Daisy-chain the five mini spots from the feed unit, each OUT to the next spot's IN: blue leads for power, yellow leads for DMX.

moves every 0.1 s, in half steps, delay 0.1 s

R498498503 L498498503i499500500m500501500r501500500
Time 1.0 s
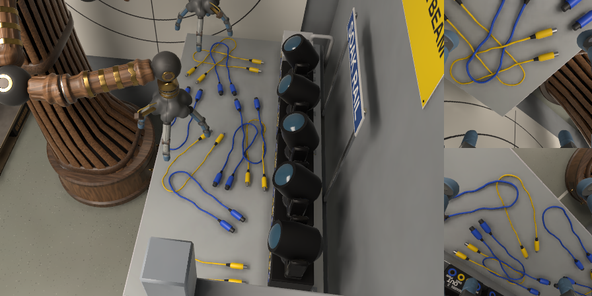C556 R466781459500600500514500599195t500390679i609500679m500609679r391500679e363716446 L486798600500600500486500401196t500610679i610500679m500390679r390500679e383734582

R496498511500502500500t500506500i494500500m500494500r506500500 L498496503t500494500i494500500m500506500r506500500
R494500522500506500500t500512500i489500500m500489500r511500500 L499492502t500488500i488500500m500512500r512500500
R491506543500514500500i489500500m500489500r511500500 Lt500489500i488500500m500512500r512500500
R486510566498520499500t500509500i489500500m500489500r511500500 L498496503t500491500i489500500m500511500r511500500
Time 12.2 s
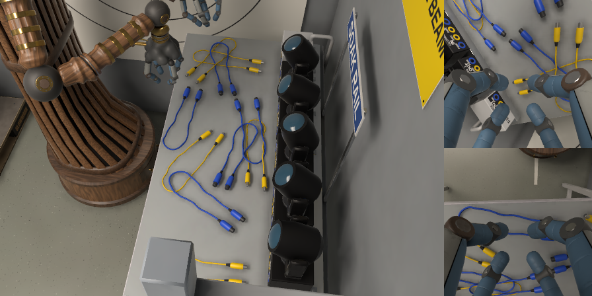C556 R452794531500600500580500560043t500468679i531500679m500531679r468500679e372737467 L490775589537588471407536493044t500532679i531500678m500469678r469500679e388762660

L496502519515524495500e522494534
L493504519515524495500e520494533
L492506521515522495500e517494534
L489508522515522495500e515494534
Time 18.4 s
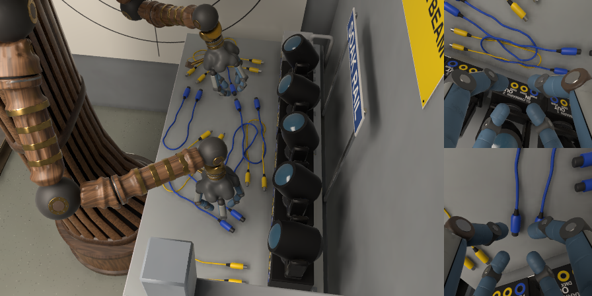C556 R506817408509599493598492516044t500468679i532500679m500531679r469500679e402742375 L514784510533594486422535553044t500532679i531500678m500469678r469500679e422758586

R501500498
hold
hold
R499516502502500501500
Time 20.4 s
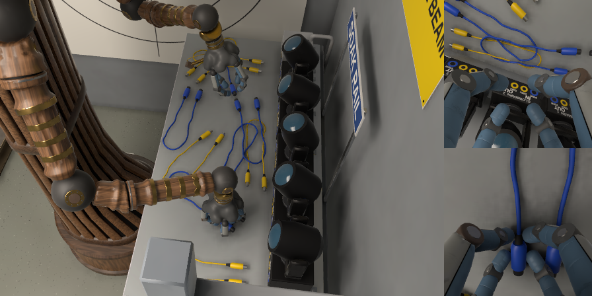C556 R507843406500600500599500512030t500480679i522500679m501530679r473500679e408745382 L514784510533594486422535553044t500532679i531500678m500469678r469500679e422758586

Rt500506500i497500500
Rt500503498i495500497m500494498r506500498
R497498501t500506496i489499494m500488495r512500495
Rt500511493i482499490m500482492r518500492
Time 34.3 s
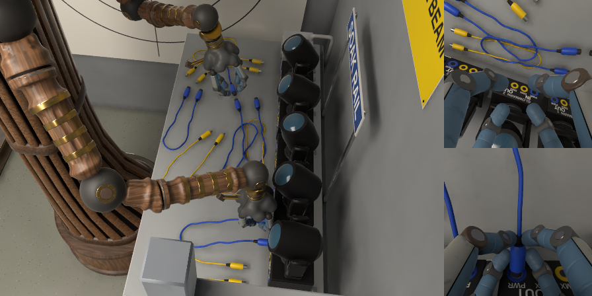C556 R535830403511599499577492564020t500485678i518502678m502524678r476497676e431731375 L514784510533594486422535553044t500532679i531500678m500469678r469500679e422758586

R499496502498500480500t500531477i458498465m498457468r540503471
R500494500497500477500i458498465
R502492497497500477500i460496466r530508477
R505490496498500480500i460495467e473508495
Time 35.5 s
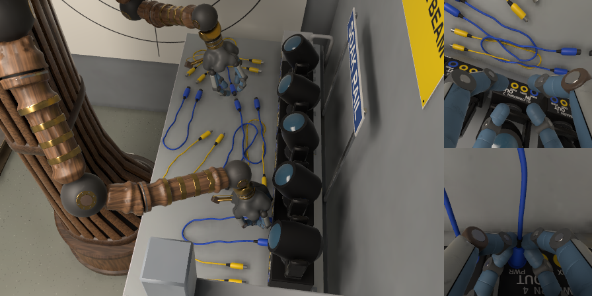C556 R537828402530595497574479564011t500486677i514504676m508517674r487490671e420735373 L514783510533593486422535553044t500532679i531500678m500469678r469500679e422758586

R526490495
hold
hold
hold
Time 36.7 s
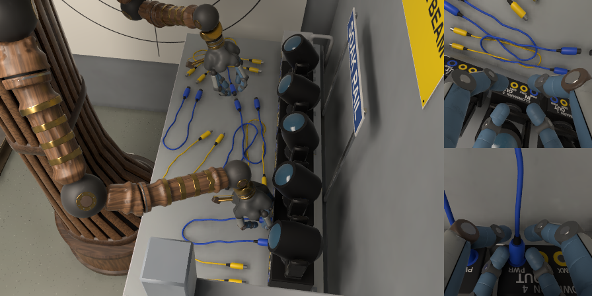C556 R538828403532595497573477564034t500473679i527500679m502527679r475494679e419736374 L515784510533594486422535553044t500532679i531500678m500469678r469500679e422758586

R477468503r494505500
R467454504t500505500i496500500m500495499r505502499
R459450499500502500500t500504499i495500498m500494498r506500498e467494478
R453454488501504503500t500507497i490500496m500489496r510500496e467490473
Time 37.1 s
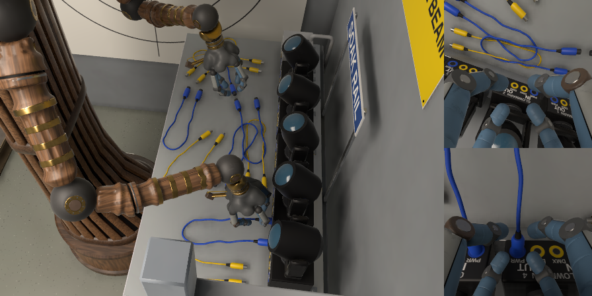C556 R532820403533594497573477564040t500471679i530500679m500530679r470500679e413736371 L514784510533594486422535553044t500532679i531500678m500469678r469500679e422758586

R457472463501502510500t500503500i497500500m500497500r503500500e481480470
R462488435501500517500t500502500i498500500m500499500r502500500
R466500417501498522500t500504499i495500498m500496498r505500498
R469506407504498521500t500499501i501500501m500501501r499500501
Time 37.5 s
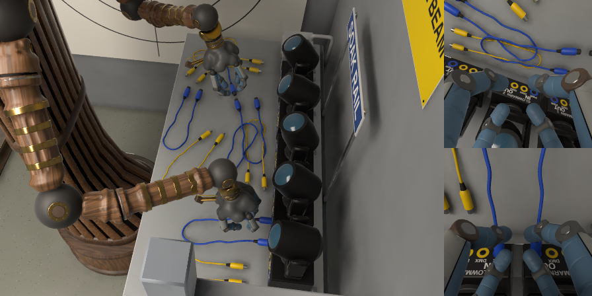C556 R523815392525597497576483563030t500475678i525500678m500525678r475500678e407732364 L514784510533594486422535553044t500532679i531500678m500469678r469500679e422758586

R469508407502500515500t500502499i496500499m500496499r504500499
R469508416501500510500t500498502i503500503m500503503r497500503
R475506436t500501500i499500500m500499500r502500500
R484502460499500502500t500499501i503500501m500503501r497500501
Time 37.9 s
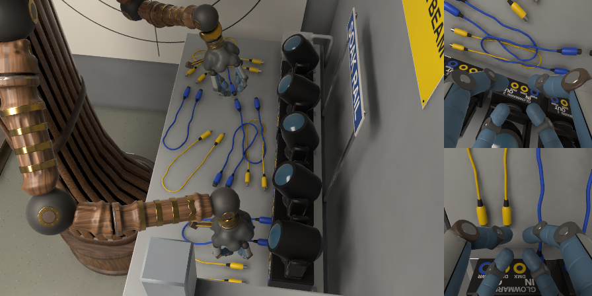C556 R516818372514599499577489563028t500476678i523500678m500523678r477500678e405727358 L514784510533594487422535553044t500532679i531500678m500469678r469500679e422758586

R491500483
Ri502500501
hold
hold
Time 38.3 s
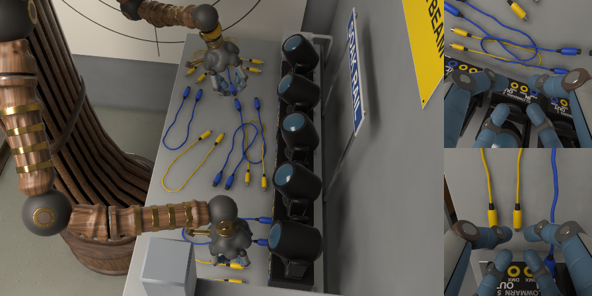C556 R515818369514599499577490563030t500475679i525500679m500525678r475500678e404726357 L514784510533594486422535553044t500532679i531500678m500469678r469500679e422758586

R497514501499500502500t500496500i503500500m500503500r497500500e513498501
R496534502501500503500e519502507
R495554504501500505500i503500500
R493568503501502505500
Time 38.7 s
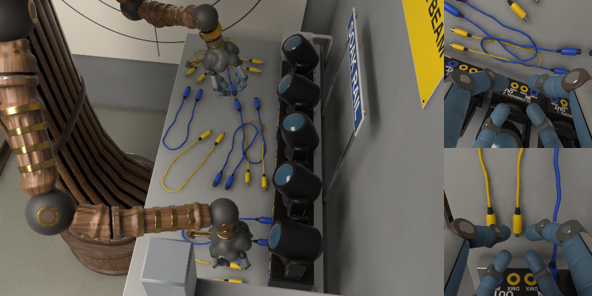C556 R515824369512599499577491563036t500472679i527500679m500527678r473500678e405726358 L514784510533594486422535553044t500532679i531500678m500469678r469500679e422758586

R493568503500502504500
R496558502
R496544502
R496532502t500502500i497500500m500498501r502500500
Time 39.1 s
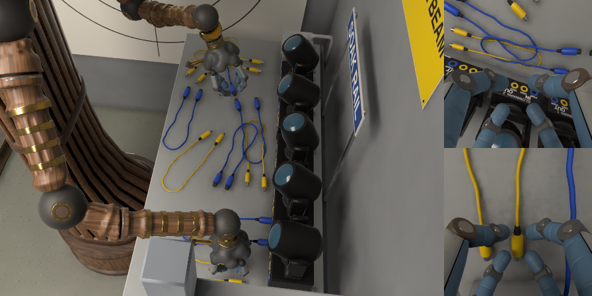C556 R514837369509600499578494563037t500472679i528500679m500528678r472500679e410730363 L514784510533594486422535553044t500532679i531500678m500469678r469500679e422758586

R499518502t500504500i495500500m500496501r504500500
R499510502t500504500i495500500
Rt500504500i494500500m500494500r505500500
Rt500504500i495500500m500499499r500499500
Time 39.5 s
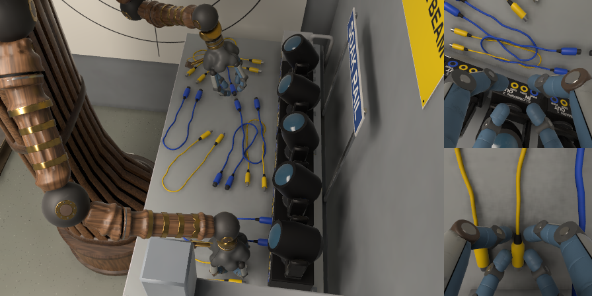C556 R514843369509600499578493563030t500476678i524500679m500525680r475500679e411732365 L514784510533594486422535553044t500532679i531500678m500469678r469500679e422758586

Rt500504500i495500500m500499499r499500500
Rt500504500i495500500
Rt500504501i495500500
Rt500499500i498500500
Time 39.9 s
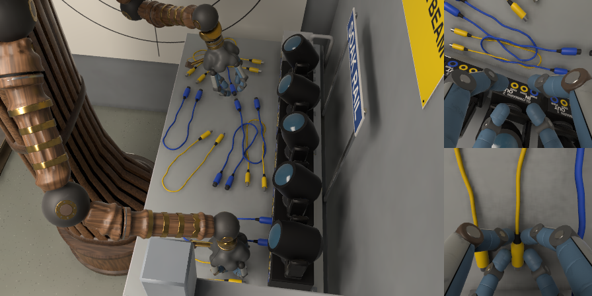C556 R514843369509600499578493563025t500480678i519500679m500524679r474499679e411732365 L514784510533594486422535553044t500532679i531500678m500469678r469500679e422758586

R499502502500500500500t500502498i496500497m500494497r507500497
Rt500505496i490499494m500488494r512500495
Rt500509495i487500492m500486493r515501493
Ri487499493
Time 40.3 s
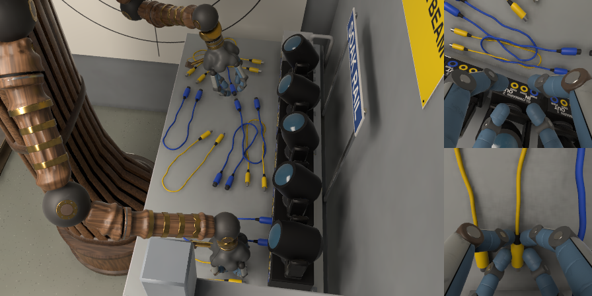C556 R514843369509600499578494563021t500481677i516500678m501521677r476499678e411732366 L514784510533594486422535553044t500532679i531500678m500469678r469500679e422758586

Rm499490495
R496496502m498490495
R496488502499500502500
R498474503500500504500
R502452513500500504500e512480484
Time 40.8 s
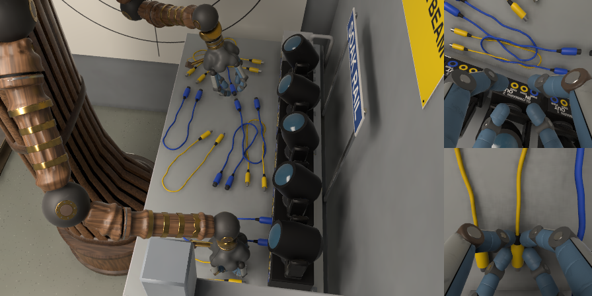C556 R514842369508600499578494563019t500483677i516501677m501521677r478499678e411732365 L514784510533594486422535553044t500532679i531500678m500469678r469500679e422758586

R505434526500500504500t500504498i491499495m498490495e514476480
R509426547498500503500
R513426568495500501500r509503495
R517438585490500501500
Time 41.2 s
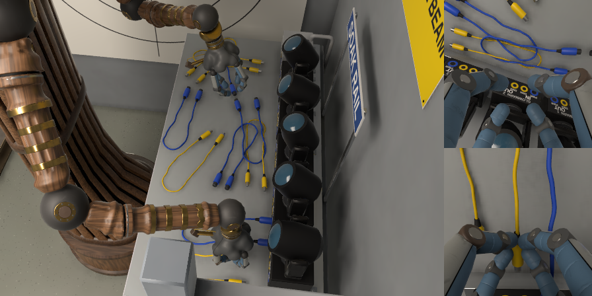C556 R515830374506600498578497563012t500486675i512502676m503517676r480497677e412728362 L514784510533594487422535553044t500532679i531500678m500469678r469500679e422758586

R521454594486500501500
R523478602481500500500e563504531
R522500604475500499500e576508545
R521518601471500501500e584512562
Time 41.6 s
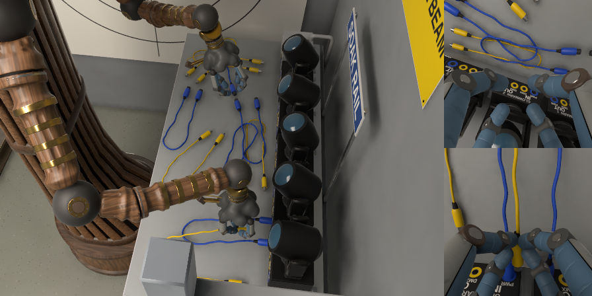C556 R520820394505599487578504562012t500486675i512502676m503517676r480497676e421728365 L514784510533594487422535553044t500532679i531500678m500469678r469500679e422758586

R522530592471498501500e586514574
R526534566477498500500e573510569
R525532540487500499500e553506555
R519522516494500499500
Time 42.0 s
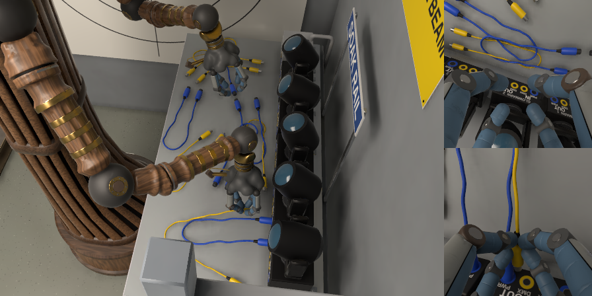C556 R525826412505594468578517561012t500486675i512502676m503517676r480497676e438731380 L514784510533594486422535553044t500532679i531500678m500469678r469500679e422758586

R512512503
R505504499
hold
hold
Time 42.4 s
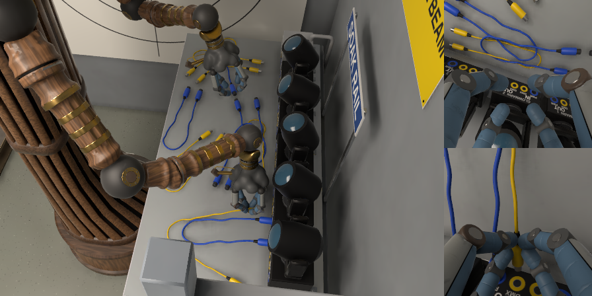C556 R529830414505593465578519560012t500486675i512502676m503517676r480497676e442731384 L514784510533594486422535553044t500532679i531500678m500469678r469500679e422758586

hold
R495496501
R489496503503500499500
R479488508511500502500
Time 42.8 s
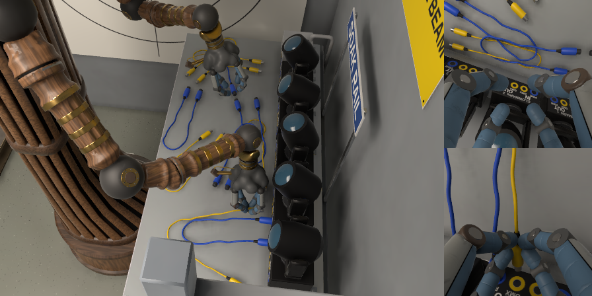C556 R528829414505594465578518560012t500486675i512502676m503517676r480497676e442731384 L514784510533594486422535553044t500532679i531500678m500469678r469500679e422758586

R470480512517502503500
R463472515526502504500
R460470520533502503500
R459484522532502505500
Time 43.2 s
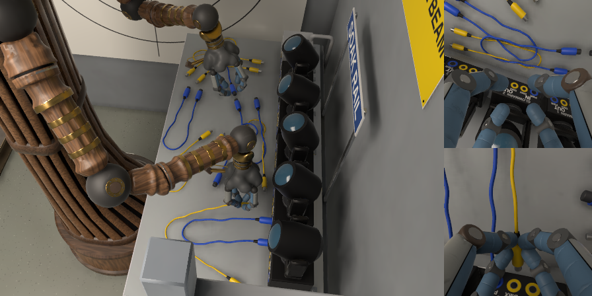C556 R522825417503598480578510562012t500486675i512502676m503517676r480497676e434733379 L514784510533594486422535553044t500532679i531500678m500469678r469500679e422758586

R460502525525500505500
R461520526517500503500e468514499
R464530525511500502500e475516504
R473526519506500501500e483514506
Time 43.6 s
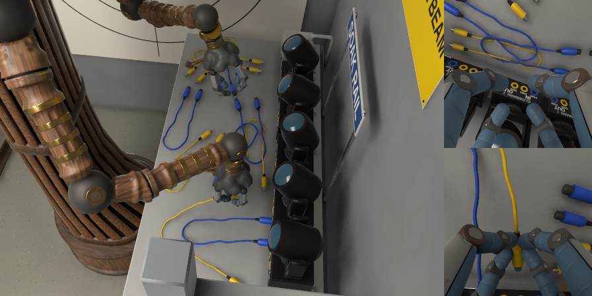C556 R513827423501600497578501563012t500486675i512502676m503517676r480497676e423736376 L514784510533594486422535553044t500532679i531500678m500469678r469500679e422758586

R481516512506500501500e490508506
R490506508
R496502502
hold
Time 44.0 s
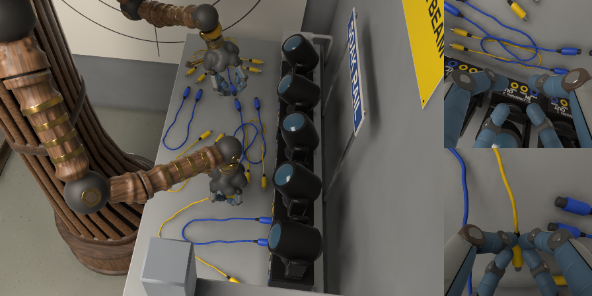C556 R510830425500600501578499563012t500486675i512502676m503517676r480497676e419738377 L514784510533594486422535553044t500532679i531500678m500469678r469500679e422758586

hold
R497498501
hold
R496498500
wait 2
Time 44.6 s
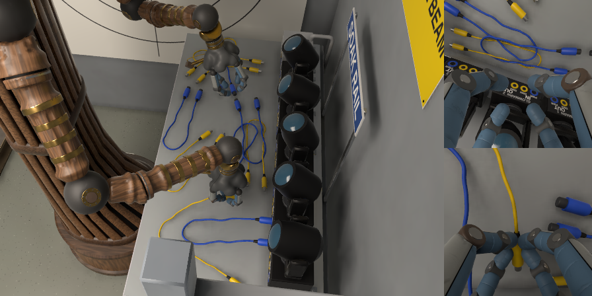C556 R510831425500600501578500563012t500486675i512502676m503517676r480497676e419738377 L514784510533594486422535553044t500532679i531500678m500469678r469500679e422758586

hold
R497500501
R497502501
R497504501
R495506501
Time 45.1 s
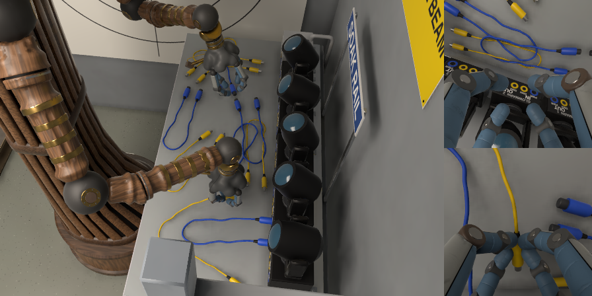C556 R510831425500600501578500563012t500486675i512502676m503517676r480497676e419738377 L514784510533594486422535553044t500532679i531500678m500469678r469500679e422758586

R495508501
R496508502
R496508502
R496508502
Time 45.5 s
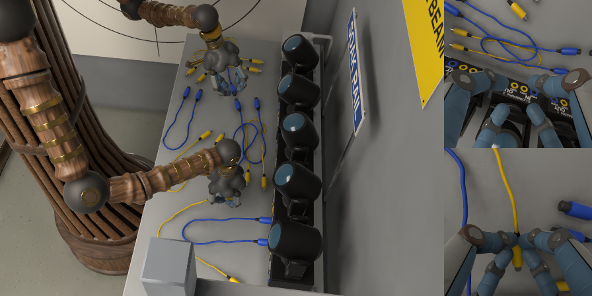C556 R509833425500600501578500563012t500486675i512502676m503517676r480497676e419739378 L514784510533594486422535553044t500532679i531500678m500469678r469500679e422758586

R495508501
R495508501
R495508501
R495508501
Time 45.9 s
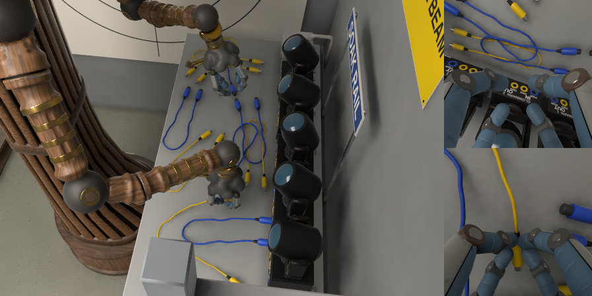C556 R508836425500600501578500563012t500486675i512502676m503517676r480497676e418740378 L514784510533594486422535553044t500532679i531500678m500469678r469500679e422758586

R495508501
R496508502
R496508502
R495508504
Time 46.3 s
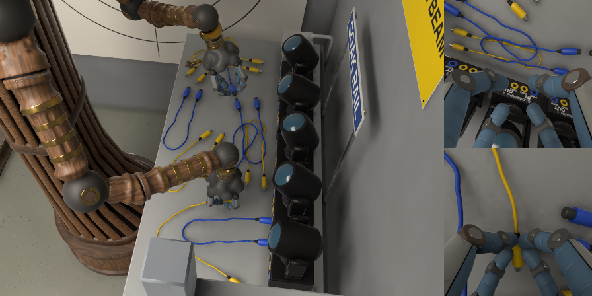C556 R508838425500600501578500563012t500486675i512502676m503517676r480497676e418740379 L514784510533594486422535553044t500532679i531500678m500469678r469500679e422758586

R495508501
R495506501
R495506501
R495508501
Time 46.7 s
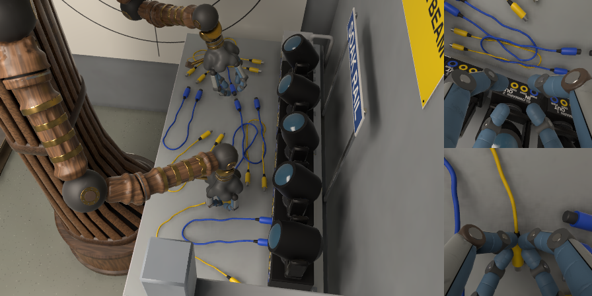C556 R507840425500600501578500563012t500486675i512502676m503517676r480497676e417741379 L514784510533594486422535553044t500532679i531500678m500469678r469500679e422758586

R496508500
R497508501
R496508502
R496506502
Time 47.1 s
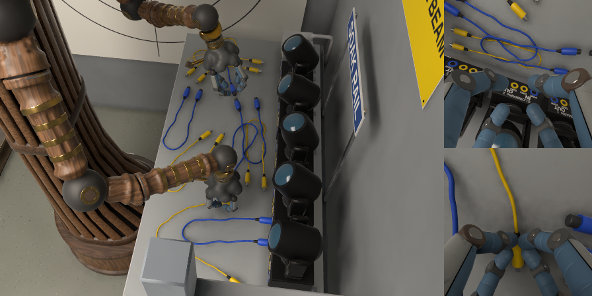C556 R507842425500600500578500563012t500486675i512502676m503517676r481497676e417741380 L514784510533594486422535553044t500532679i531500678m500469678r469500679e422758586

R499498502
hold
hold
hold
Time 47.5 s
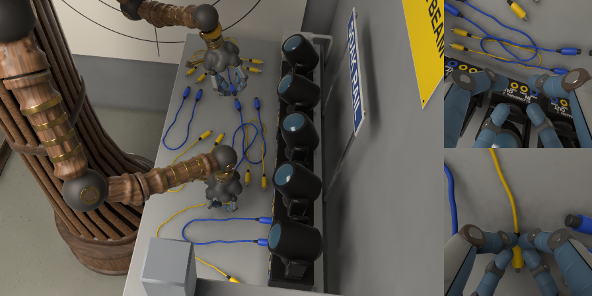C556 R507842425500600500578500563011t500486675i512502676m503517676r481497676e417741380 L514784510533594486422535553044t500532679i531500678m500469678r469500679e422758586

R497498501
hold
Rt500502499i494498496m497494496r507503496
Rt500495501i503498499m497501499r501503499
Rt500487503i514498502m497509502r492503502
Rt500484504i518499504m497513504r489503503
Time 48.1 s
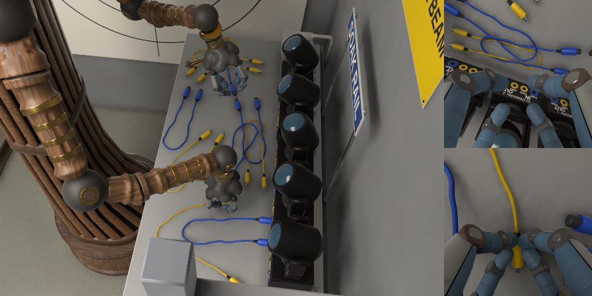C556 R507842425500600501578500563012t500485675i512501675m503517675r481497676e417741380 L514784510533594486422535553044t500532679i531500678m500469678r469500679e422758586

Ri516500504m497513504r489503503
Ri509500502m499508502
Rm500503501r497500501
hold
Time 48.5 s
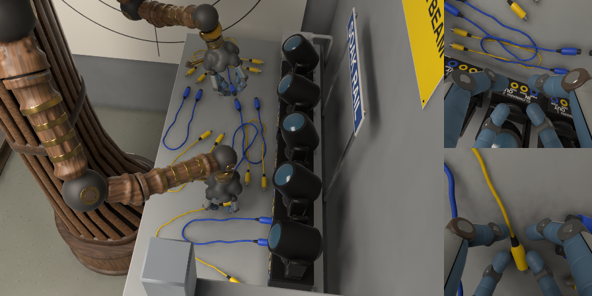C556 R507842425500600501578500563041t500470679i529500679m500530679r470500679e417741380 L514784510533594486422535553044t500532679i531500678m500469678r469500679e422758586

R499492502m500499500r501500500
R499478502r501500500
R497460501498502499500
R497442501
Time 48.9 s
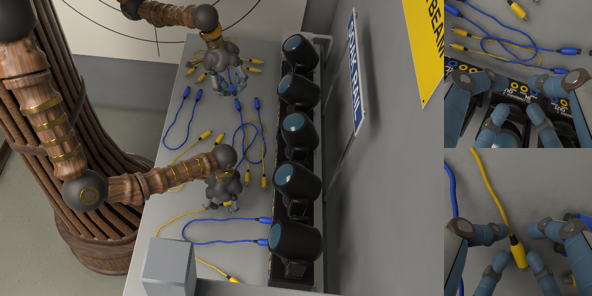C556 R507840425500600501578500563041t500470679i530500679m500531679r470500679e417741380 L514784510533594486422535553044t500532679i531500678m500469678r469500679e422758586

R497432501
R497428501
R498436503
R499452502
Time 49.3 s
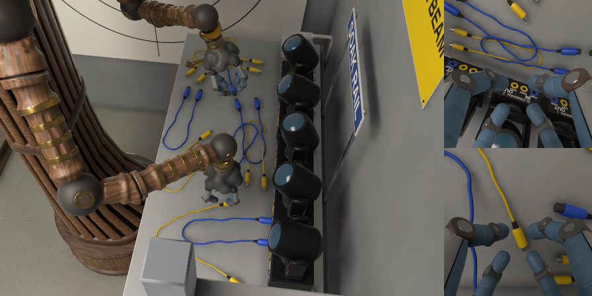C556 R506826425501600500579499562041t500470679i530500679m500530679r470500679e415739376 L514784510533594486422535553044t500532679i531500678m500469678r469500679e422758586

R499468502
hold
hold
hold
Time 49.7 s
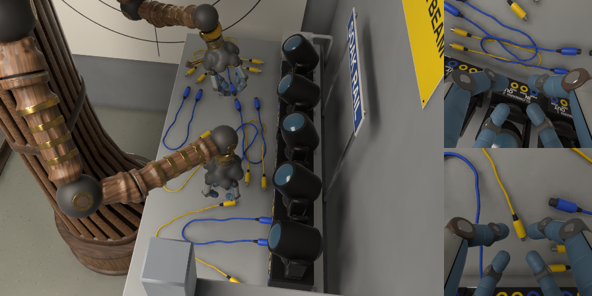C556 R507818425501600500578500562041t500470679i530500679m500530679r470500679e416737374 L514784510533594486422535553044t500532679i531500678m500469678r469500679e422758586

hold
hold
hold
R498498503
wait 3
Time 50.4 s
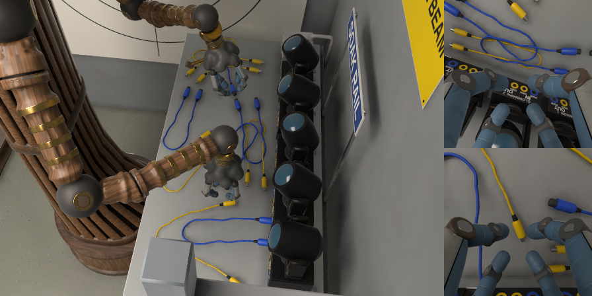C556 R507819425500600500578500562041t500470679i530500679m500530679r470500679e416737374 L514784510533594486422535553044t500532679i531500678m500469678r469500679e422758586

R500516500500490500500t500502500i498500500m500498500r501500500
R503536499500480500500
R505556499500468500500m500499500e526488499
R505568499500462500500r501500500
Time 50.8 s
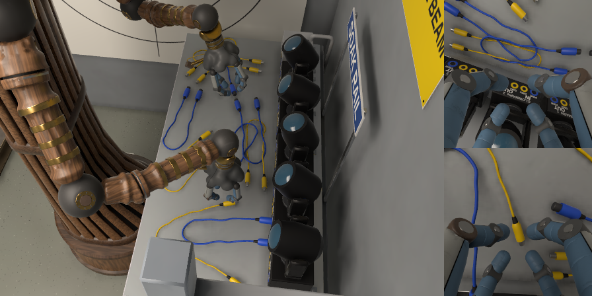C556 R507824425500600500571500570038t500471679i529500679m500529679r471500679e417737374 L514784510533594486422535553044t500532679i531500678m500469678r469500679e422758586

R504568498498466499500
R503558499500476500500
R500544500500488500500
R499534502t500504500i497500500m500497500r503500500
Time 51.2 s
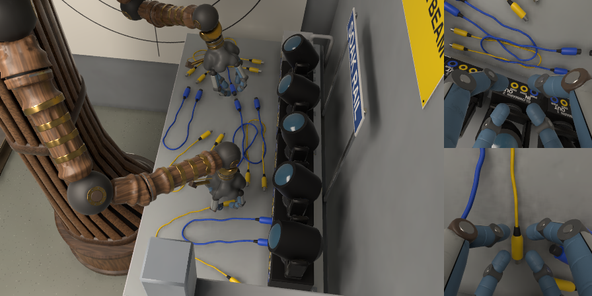C556 R509839425499600500554501584038t500472679i529500679m500529679r471500679e422736375 L514784510533594486422535553044t500532679i531500678m500469678r469500679e422758586

R498520503t500502499i498500499m500497499r503500499
R497510501t500505498i493500497m500492497r507500497
Rt500505500i496500500m500495500r504500500
R497502501t500504501m500501501r499500501
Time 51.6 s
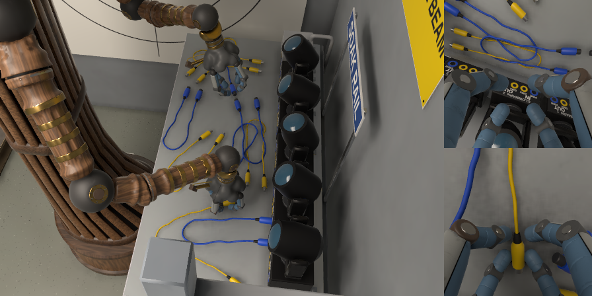C556 R508843425500600500554501584030t500475678i524500677m500525678r475500678e423737378 L514784510533594486422535553044t500532679i531500678m500469678r469500679e422758586

Rt500503501i498500502
Rt500505500i496500500
Rt500505500i495500500
Rt500503500i495500500
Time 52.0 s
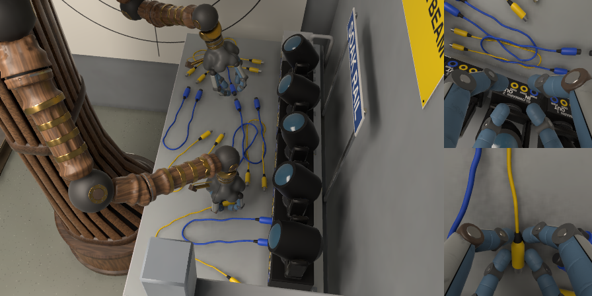C556 R508843425500600499554501584025t500481679i521500679m501526679r474499679e423737377 L514784510533594486422535553044t500532679i531500678m500469678r469500679e422758586

Rt500499500i495500500
Rt500503498i497500498m499496498r505500498
Rt500507496i493500495m500490495r511500495
Rt500511495i488500493m500485493r516500493
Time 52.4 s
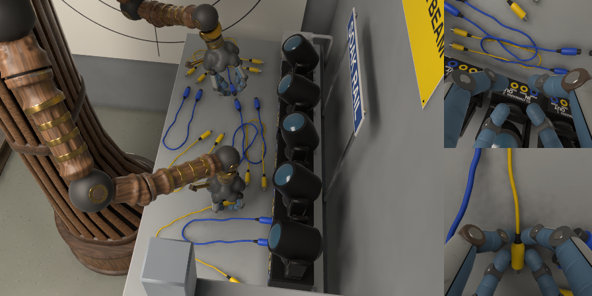C556 R508843425499600500554501584024t500482679i518500679m500525678r475500678e423737377 L514784510533594486422535553044t500532679i531500678m500469678r469500679e422758586

Rt500510495i487499493r513501493
Rm499487494r511502495
Rt500508496m498488494r509503495
R498498503i488497493
R498490503
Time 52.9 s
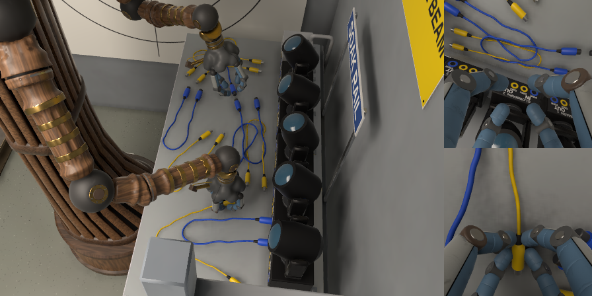C556 R508843425500600499554501584019t500484678i517502678m501523677r479498677e423737378 L514784510533594486422535553044t500532679i531500678m500469678r469500679e422758586

R499476502
R505454496499504497500
R513438489496510495500
R530434481487518495500
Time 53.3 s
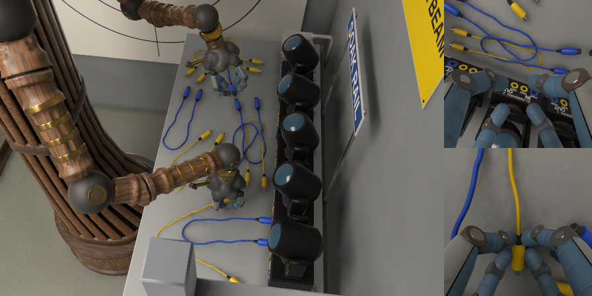C556 R509838425500600499555500584019t500484678i517501677m501523677r478498677e422736376 L514784510533594486422535553044t500532679i531500678m500469678r469500679e422758586

R545440475479526492500e541482501
R554462472468532491500i488496493r509504495
R557486471461532491500
R552506480466522494500
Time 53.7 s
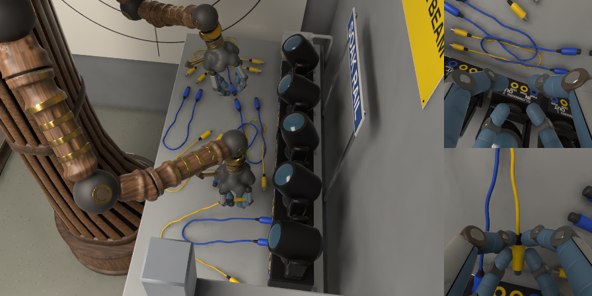C556 R519826418505599483569509571019t500484678i517501677m501523677r478499677e429733376 L514784510533594487422535553044t500532679i531500678m500469678r469500679e422758586

R542516488477514496500
R527516493488506497500
R513512498i488495493m497488494r509505496
R504506498498500499500
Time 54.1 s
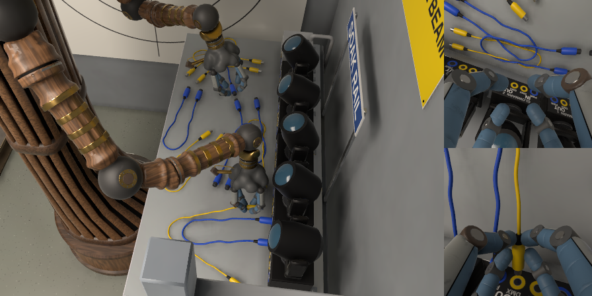C556 R529829414504594466578518560019t500484678i517501677m501523677r478499677e441732385 L514784510533594486422535553044t500532679i531500678m500469678r469500679e422758586

hold
hold
hold
R507500500499500497500
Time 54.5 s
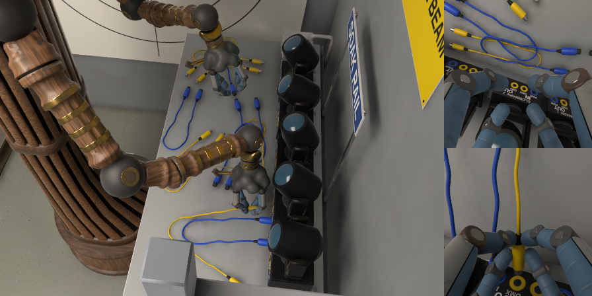C556 R529829414504594465578519560019t500484678i517501677m501523677r478499677e442732386 L514784510533594486422535553044t500532679i531500678m500469678r469500679e422758586

R515500498
R518498497499500497500
R515498498499500497500i488494493r509506495
R513498498
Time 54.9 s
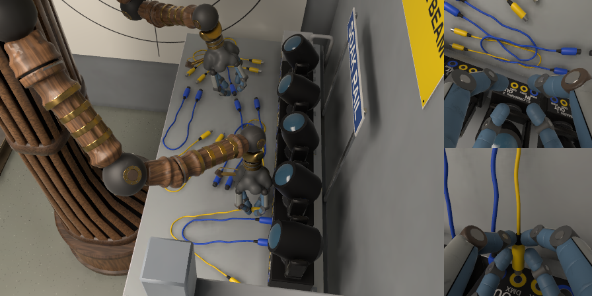C556 R532830413506593465578518559019t500484678i517501677m501523677r478499677e443732387 L514784510533594486422535553044t500532679i531500678m500469678r469500679e422758586

R510498499
R509498501
R509498501
R507498500
